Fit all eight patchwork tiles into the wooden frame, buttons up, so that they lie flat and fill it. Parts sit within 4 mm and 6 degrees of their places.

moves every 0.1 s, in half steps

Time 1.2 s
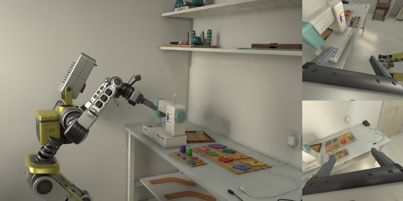C510 R506573625586549515518498402110e423593575 L457600797559557443422523442110e381624815

hold
R500494500 L500494500
R500480500e502482500 L500480500e500482500
R500464500e500464500 L500464500e500464500
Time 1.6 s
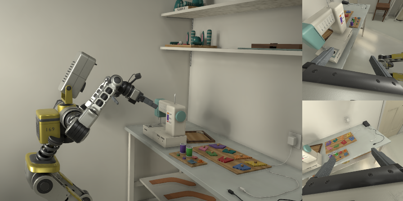C510 R506570625586549515518498402110e424592575 L457596797559557443422523442110e381623815

R500454500e504456501 L500454500e500454500
R500450500e508456501 L500450500e502452500
R500452500e504456501 L500452500e502454500
R500460500e496456499 L500460500e500460500
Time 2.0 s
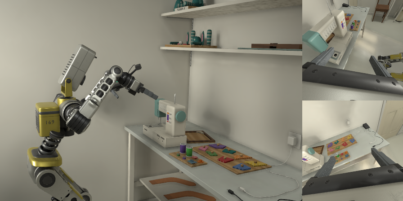C510 R506559625586549515518498402110e425582576 L457586797559557443422523442110e381612815

R500474500e484462496 L500476500e494470499
hold
hold
hold
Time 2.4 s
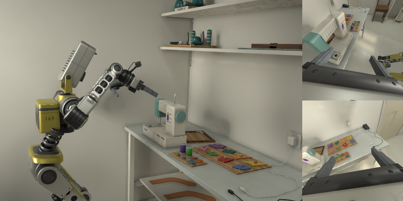C510 R506557625586549515518498402110e423577575 L457584797559557443422523442110e380608815

hold
hold
B498500498
B491500491
B479500480
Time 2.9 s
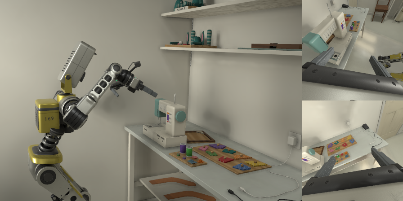C510 R504557623586550514517498401110e420577574 L457584796559557442421523443110e381608814

L498496498 B466501468
R495498495 B455502458
L498498498 B447502451
B441503445
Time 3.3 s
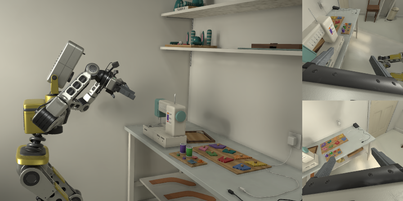C510 R478557600587549503505498400110e388577562 L452584777551557436415523453110e379608805

B438503441
R498498500 L500500500 B437504441
B440503443
B445503447
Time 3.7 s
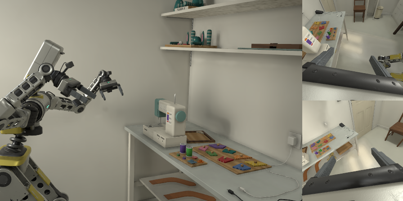C510 R433557572586549488487498401110e339577551 L440584751539557428408523469110e373608792

B452502454
B461502463
L500500502 B472501473
L501502504 B484500484
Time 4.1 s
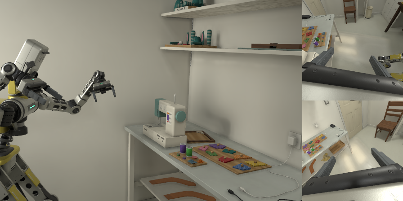C510 R402557559584549478475498403110e306577549 L430583736530557423405523480110e368608785

R506502503 B496500493
B508500491
B519500480
B529499466
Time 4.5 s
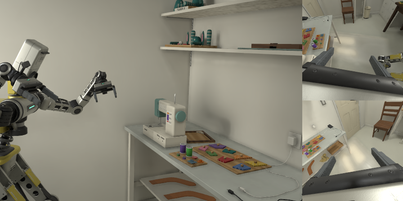C510 R400557556583549474472498404110e304577549 L435584732527557422404523484110e375608782

R501502496 B539498454
L503500496 B547497444
B553497436
R500500498 B557497431
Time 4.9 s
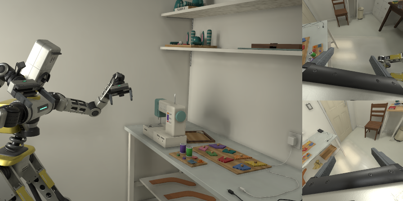C510 R399557540578549461456498410110e302577550 L462584708514557419403523500110e411608768

B561496427
B563495425
R500502498 B562495425
B560496428
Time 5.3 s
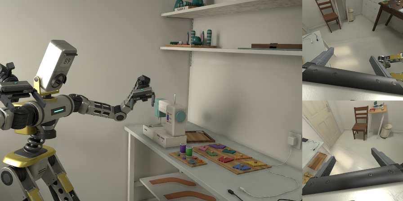C510 R393557520567549444437498422110e301577552 L493584669495557418405523522110e457608739

B556497433
B550497441
B542498449
B533498459
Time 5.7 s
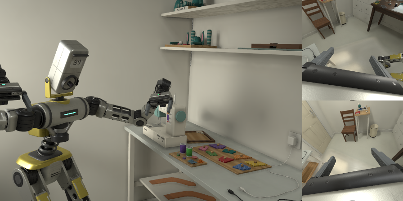C510 R385557505555549433424498435110e301577554 L511584633480557420411523539110e489608708

R500498502 B524499471
B514500484
R502500502 L499500506
B501500504
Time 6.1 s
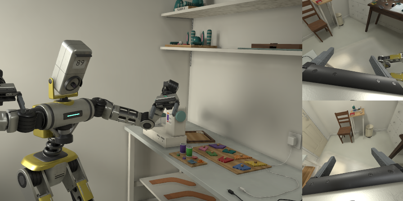C510 R382557501551549430420498440110e301577554 L515584621475557422413523544110e497608698

R500498502 B502500510
B505500515
B507500520
B509500525
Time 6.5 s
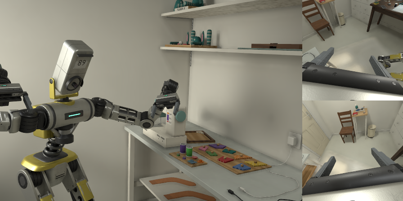C510 R390557500554549432423498437110e307577549 L517584626479557421412523540110e496608702

R502500500 B510500530
L502500500 B512501535
B513501539
B515501544
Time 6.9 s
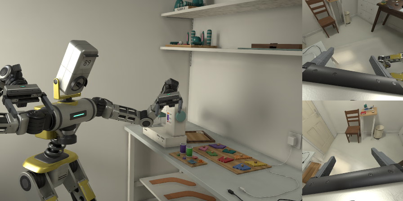C510 R410557499561549438430498429110e322577539 L523584638487557419408523531110e495608711

B516500549
B518501553
R502500500 L500500502 B519501557
B520501561
